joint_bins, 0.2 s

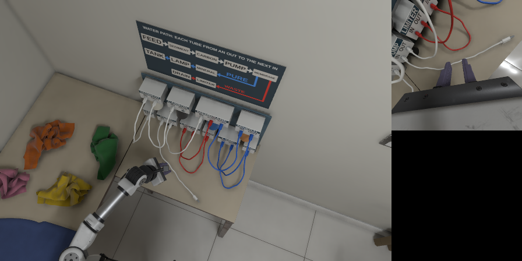R joints -96 100 84 122 72 54 28, 684 156 143, 49 -34 -80, -74 -65 -18, 26. Torso joints 546. Base. Camera 302 -85 1535, 39 10 -91, 24 -97 -1

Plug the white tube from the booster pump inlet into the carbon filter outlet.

132 117 126 124 113 142 157 60 128 128 128 128
